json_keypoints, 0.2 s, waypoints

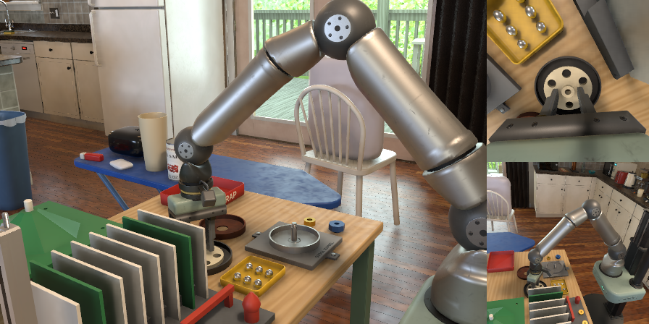R 564 89 30, 0 0 -100, 49 87 0, 36. Base. Camera -58 817 533, 54 -78 -32, -83 -56 -2
{"arm": {"points": [564.6, 88.7, 150.0, 550.5, 64.0, 30.1, 578.4, 113.0, 30.0]}, "base": [0.0, 0.0, 0.000]}

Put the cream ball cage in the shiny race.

{"arm": {"points": [564.6, 88.7, 148.0, 550.5, 64.0, 28.1, 578.4, 113.0, 28.0]}, "base": [0.0, 0.1, 0.000]}
